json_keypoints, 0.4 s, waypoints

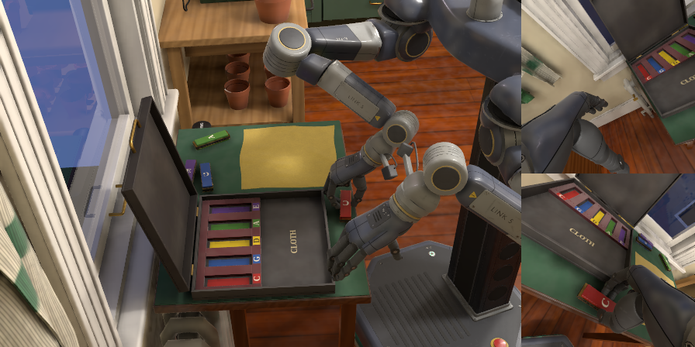R 308 -24 23, 0 0 -100, 92 -40 0, 22, tips 15 28 124, 24 66 125, 6 65 125, -10 40 65, -21 39 58. L 421 295 204, 0 0 -100, -98 18 0, 96, tips 15 12 123, 21 -106 124, 4 -106 125, -13 -107 122, -28 -104 102. Base. Camera 796 981 1092, -21 -73 -66, -94 32 -6
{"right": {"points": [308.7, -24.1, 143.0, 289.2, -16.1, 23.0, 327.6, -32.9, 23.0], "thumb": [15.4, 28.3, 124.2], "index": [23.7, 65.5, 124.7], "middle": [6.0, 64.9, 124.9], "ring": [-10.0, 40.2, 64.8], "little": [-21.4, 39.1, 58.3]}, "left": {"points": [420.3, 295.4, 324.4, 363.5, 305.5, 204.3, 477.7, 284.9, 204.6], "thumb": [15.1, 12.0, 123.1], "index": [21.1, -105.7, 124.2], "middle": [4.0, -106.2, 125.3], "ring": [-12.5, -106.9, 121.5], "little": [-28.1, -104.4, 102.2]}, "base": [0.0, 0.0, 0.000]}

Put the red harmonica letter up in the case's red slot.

{"right": {"points": [316.6, -22.4, 185.2, 304.4, -16.9, 65.3, 328.5, -26.7, 65.2], "thumb": [16.3, 41.0, 120.4], "index": [22.7, 58.5, 123.8], "middle": [6.0, 56.9, 122.9], "ring": [-9.9, 40.0, 60.8], "little": [-19.9, 39.8, 54.2]}, "left": {"points": [420.5, 295.2, 324.4, 363.7, 305.4, 204.3, 477.8, 284.8, 204.6]}, "base": [-0.1, -0.2, 0.000]}
